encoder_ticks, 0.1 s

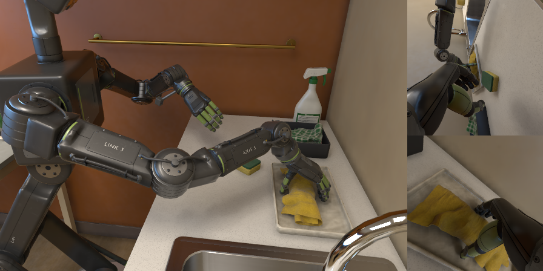R joints 69 14 -58 52 36 -66 43, 705 -139 934, 0 5 -100, 99 -15 -1, 93, tips 15 -7 124, 21 102 125, 4 101 126, -13 102 122, -27 99 105. L joints 37 46 -33 129 56 -64 -37, 466 122 1031, 66 0 -75, -10 99 -9, 35, tips 15 -22 124, 21 -72 125, 4 -72 125, -13 -72 121, -28 -74 109. Torso joints 454. Base. Camera 366 -829 1483, 7 89 -46, 100 -7 0
2831,2209,1386,2634,2459,1295,2533,93,15,-7,124,21,102,125,4,101,126,-13,102,122,-27,99,105,2470,2575,1668,3521,2682,1317,1626,35,15,-22,124,21,-72,125,4,-72,125,-13,-72,121,-28,-74,109,454,0,0,2048

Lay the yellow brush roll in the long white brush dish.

2831,2209,1386,2635,2459,1294,2534,95,15,-8,124,21,102,126,4,102,126,-13,103,122,-28,102,104,2470,2575,1668,3521,2682,1317,1626,35,15,-22,124,21,-72,125,4,-72,125,-12,-72,122,-28,-74,109,454,0,0,2048
